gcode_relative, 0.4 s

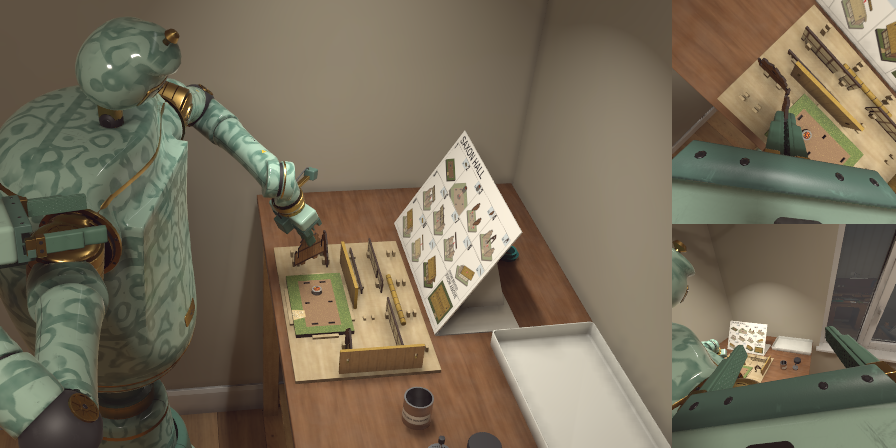R 108 -295 624, 84 53 -8, 53 -82 20, 110. L 308 406 118, 28 32 -91, 75 -67 0, 3. Base. Camera 500 -1187 1276, -7 82 -57, 99 11 5

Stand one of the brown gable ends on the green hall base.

T2 G91 G1 X10.0 Y-17.2 Z-8.8 A0.2 B0.1 C-16.2 S0.3
